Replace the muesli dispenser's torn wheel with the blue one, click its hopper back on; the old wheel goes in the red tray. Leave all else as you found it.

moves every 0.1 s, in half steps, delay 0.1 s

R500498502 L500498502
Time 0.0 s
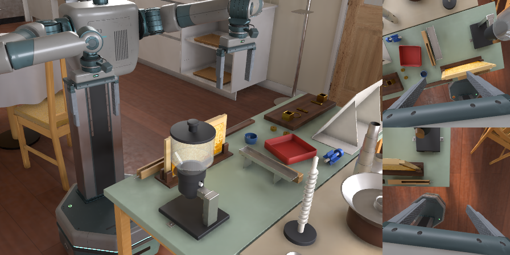C529 R426649534500600500421500439128e346592506 L542629574500600500421500439128e559573657

E510501
E535505
E564509
E583512
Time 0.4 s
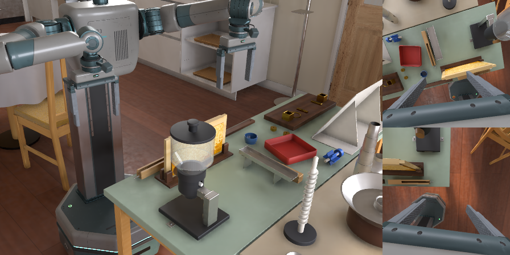C529 R426649534500600500421500439128e346592506 L542629574500600500421500439128e559573657

E580511
E556508
hold
hold
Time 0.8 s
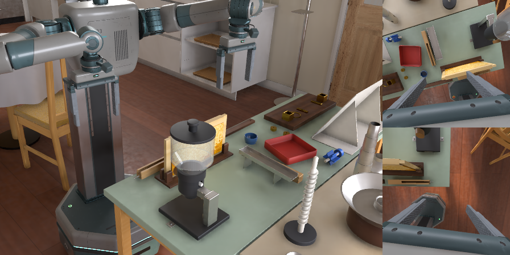C529 R426649534500600500421500439128e346592506 L542629574500600500421500439128e559573657

hold
hold
hold
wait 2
B506502496
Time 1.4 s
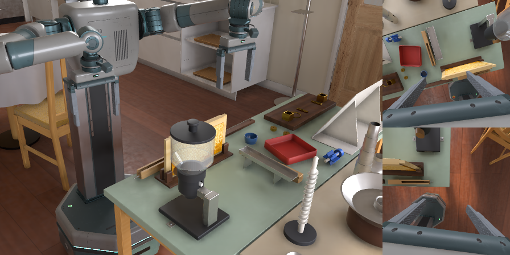C529 R426649534500600500421500439128e346592506 L542629574500600500421500439128e559573657

B517506487
B529510478
B539512472
B545513468
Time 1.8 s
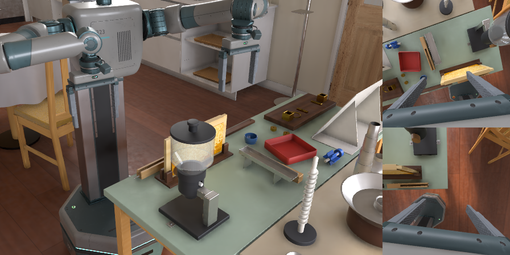C529 R428649526500600500417500444128e347592503 L546629560500600500418500443128e568573641

B545514466
B541513469
B534511475
B523507483
